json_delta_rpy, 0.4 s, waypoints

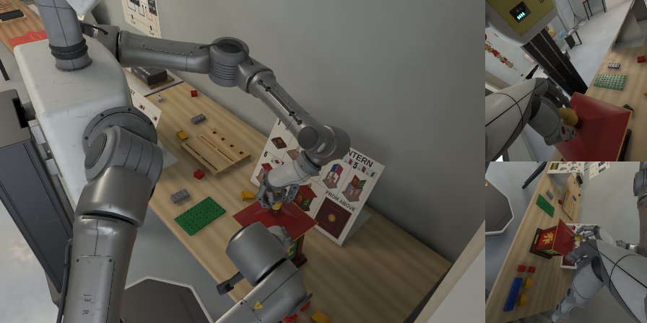R 289 -432 333, 42 -31 -85, 37 92 -15, 104, tips 9 -10 133, 25 112 135, 7 113 135, -11 113 131. L 420 -223 276, 0 1 -100, 91 -40 0, 35, tips 14 -24 134, 26 -76 135, 6 -74 135, -10 -44 65. Base. Camera -26 -752 1031, 40 63 -67, 85 -53 1

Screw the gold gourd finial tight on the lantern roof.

{"right": {"position": {"x": 0.3, "y": 0.4, "z": 0.0}, "rotation": {"roll": -0.1, "pitch": 0.0, "yaw": 0.0}, "thumb": {"thumb_x": 0.0, "thumb_y": 0.1, "thumb_z": 0.0}, "index": {"index_x": 0.0, "index_y": -0.1, "index_z": 0.0}}, "left": {"position": {"x": 0.1, "y": 0.5, "z": -0.4}, "rotation": {"roll": -0.3, "pitch": -0.5, "yaw": 36.0}, "grip": 0.35, "thumb": {"thumb_x": 0.1, "thumb_y": -1.3, "thumb_z": 0.0}, "index": {"index_x": 0.0, "index_y": -1.3, "index_z": 0.0}, "middle": {"middle_x": 0.0, "middle_y": -3.7, "middle_z": 0.0}, "ring": {"ring_x": 0.0, "ring_y": 1.0, "ring_z": 4.6}}}
